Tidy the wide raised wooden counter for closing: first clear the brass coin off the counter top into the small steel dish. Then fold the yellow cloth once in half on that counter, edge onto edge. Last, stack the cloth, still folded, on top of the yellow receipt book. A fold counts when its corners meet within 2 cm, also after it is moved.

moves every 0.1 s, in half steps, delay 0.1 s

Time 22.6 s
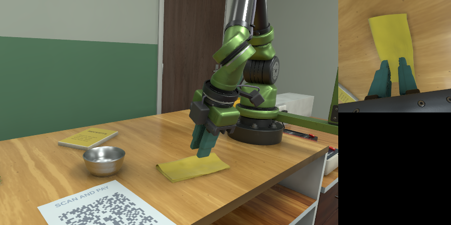C513 R517552386485595528545532416018e547443418

R478482543470500482504
R482482538473500485500
R483484532476500488500
R488490524484500491500
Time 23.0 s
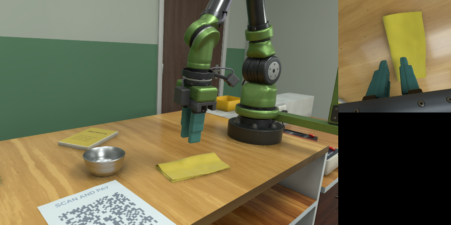C513 R513548395496600507547508412022e550437434

R492494512491500495500
R496498505
R499498502498500499500
hold
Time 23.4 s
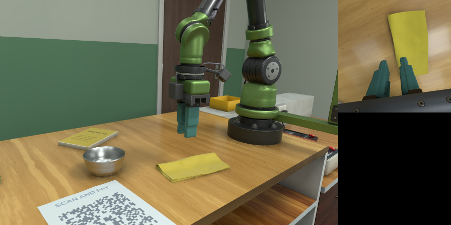C513 R512547398500600500547500412022e551436438

hold
R503510499499500497500
R504522499497502497500
R505538497491506495500
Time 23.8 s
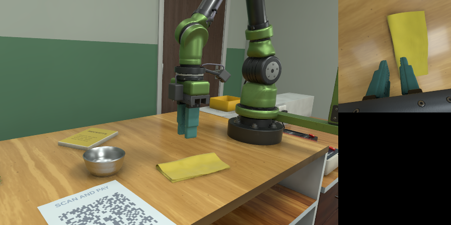C513 R512548398501600499547499412022e551436438

R506552495487508494500
R508552496489508494500e457516497
R505544497490506497500
R503532499494504498500
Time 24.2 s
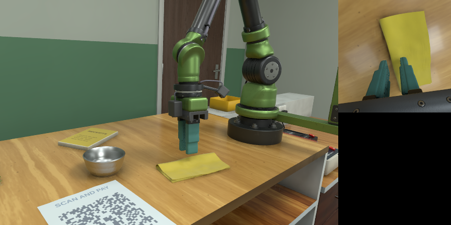C513 R513558397504600491542490410022e543439437

R503522499
R500518500
R500516500
hold
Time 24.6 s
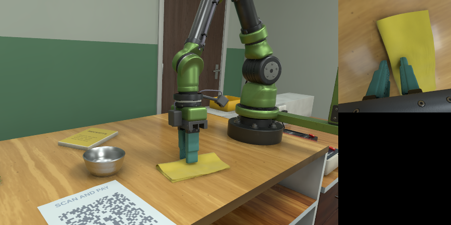C513 R513563397505599489541488409022e539441436

hold
R501504498498500499496
hold
R501506496
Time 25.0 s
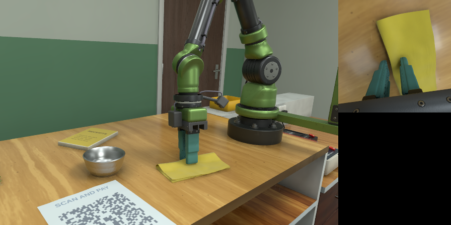C513 R513563397505599489541488409022e538441435

R502506494
R505504491498500499496
hold
R504504493498498499496
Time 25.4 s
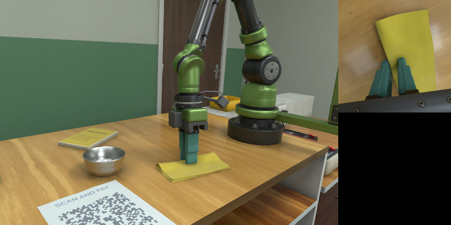C513 R514564396504599490540489409016e538441435

hold
R502504494498500499496
R502504492
R502504492498500499497
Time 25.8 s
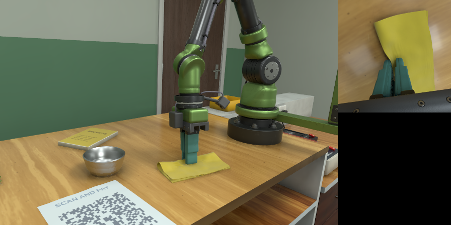C513 R514564396505599490541489409009e538441435

hold
R503502497500500500497
R503498499
R499494502
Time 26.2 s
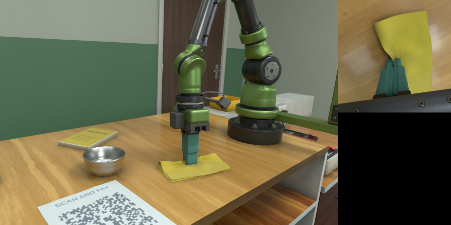C513 R515564395505599489541488409002e538441434

R497490503
R496480505502500501500
R498474508502500501505
R498478508502500501500
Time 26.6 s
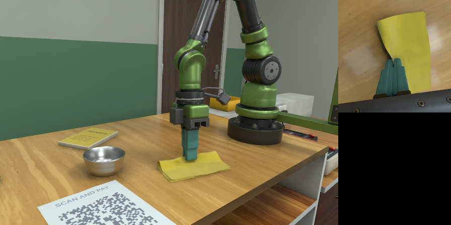C513 R514560395504599490541489409002e540440435

R499486504
R497492501
hold
hold
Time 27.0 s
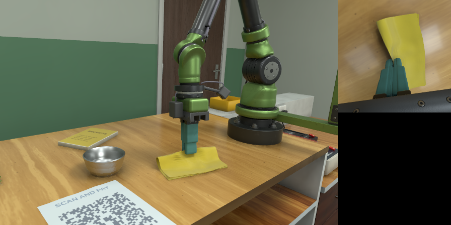C513 R514558396504599491541490409002e543439437

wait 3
R494500506500496500500
R485500514500492500500
R471500524500486500500
R458498533502480501500
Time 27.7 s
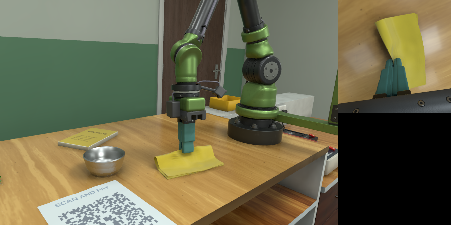C513 R511558398505599491545490411002e542439438

R447498540502478501500
R443500541500478500500
R439500539500478500500
R436500536499478502500
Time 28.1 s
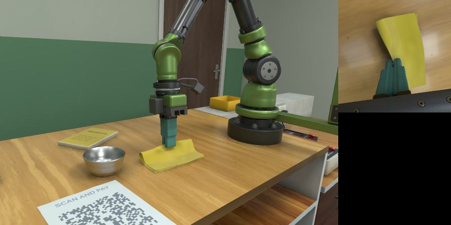C513 R500558407506599492558490420002e537441441

R435500534499478502500
R435500532500478500500
R433500531502476501500
R431500531502476501500
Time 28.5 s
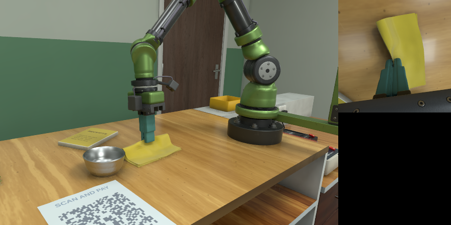C513 R486557414508599493571490431002e530444445

R432496529500478500500
R433494527499478502500
R433494527499476502500
R433494525500474500500
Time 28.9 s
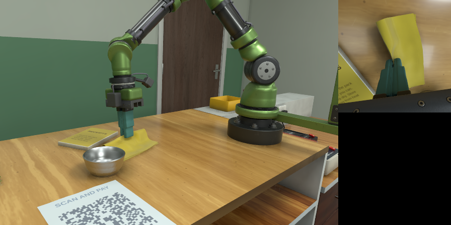C513 R471557420508599494582490444002e522450448

R435494526500472500500
R436496524500472500500
R438498522501478503500
R441500521501488503500
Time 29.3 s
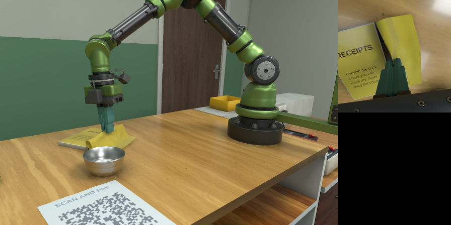C513 R457556426510599496592489462002e514457451

R445502520
R448504519500498500500
R453506516
R460508514
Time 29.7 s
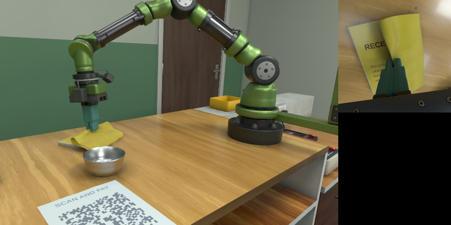C513 R445556430510599497593490465002e508465451

R467512512
R471514512
R479514508
R484512505
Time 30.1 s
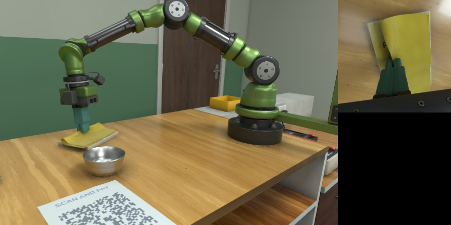C513 R438559433510599497593490465002e503472451

R491508501
hold
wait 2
R500500500500500500516
hold
